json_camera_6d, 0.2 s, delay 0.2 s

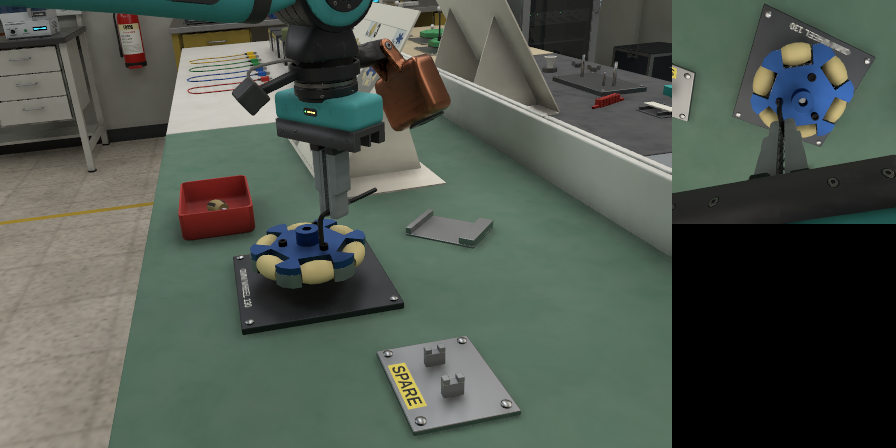R -2 -21 663, 6 91 40, -73 -24 64, 4. Camera 1194, -6 -91 -40
{"arm": {"position": [-0.002, -0.021, 0.663], "rotation": [-0.684, 0.333, -0.649, -0.727, -0.235, 0.645], "gripper": 0.004}}

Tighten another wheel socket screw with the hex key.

{"arm": {"position": [-0.001, -0.016, 0.665], "rotation": [-0.700, 0.326, -0.635, -0.711, -0.243, 0.660], "gripper": 0.000}}
